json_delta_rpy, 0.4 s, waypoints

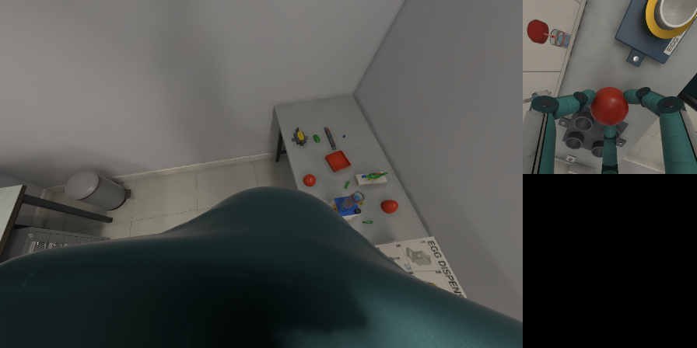R 74 -406 63, 1 -3 -100, -25 97 -3, 43, tips 0 -30 151, 26 15 152, -26 15 151. Base. Camera 90 8 962, 42 6 -91, 15 -99 0

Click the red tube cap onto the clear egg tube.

{"arm": {"position": {"x": 98.7, "y": 19.3, "z": 99.8}, "rotation": {"roll": -9.6, "pitch": 0.1, "yaw": 25.1}, "grip": 0.19, "thumb": {"thumb_x": 0.0, "thumb_y": 23.2, "thumb_z": -10.2}, "index": {"index_x": -29.1, "index_y": -17.5, "index_z": -16.4}, "middle": {"middle_x": 28.9, "middle_y": -16.4, "middle_z": -16.1}}, "base": {"forward": -0.1, "left": 0.0, "turn_left": 0.0}}
